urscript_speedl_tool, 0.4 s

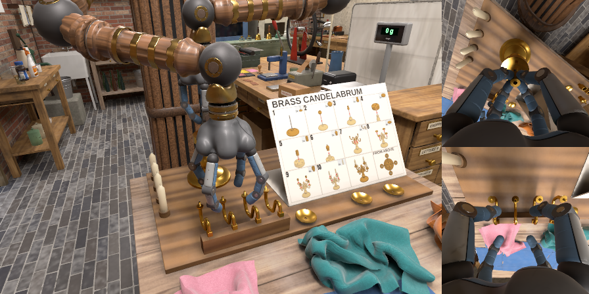R 1 377 535, 2 100 -5, 89 -4 -45, 87, tips 0 -54 178, 54 0 179, 0 53 179, -54 0 179. L -60 291 795, -1 100 1, -14 -1 99, 14, tips 0 17 179, 17 0 179, 0 -17 179, -17 0 178. Base. Camera 515, -2 44 90, 100 4 0

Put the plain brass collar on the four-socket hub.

speedl(in_tool([0.000, 0.000, 0.000, 0.00, 0.00, 0.00]), a=5) # right
rq_move(141) # right
set_thumb([0.000, 0.000, 0.000]) # right
set_index([0.000, 0.000, 0.000]) # right
set_middle([0.000, 0.000, 0.000]) # right
set_ring([0.000, 0.000, 0.000]) # right
speedl(in_tool([-0.002, 0.000, 0.051, 0.00, 0.00, 0.00]), a=5) # left
rq_move(255) # left
set_thumb([0.003, -0.001, -0.003]) # left
set_index([-0.001, 0.002, -0.003]) # left
set_middle([-0.003, 0.000, 0.002]) # left
set_ring([0.000, 0.000, 0.000]) # left
set_base([0.000, 0.000, 0.000])
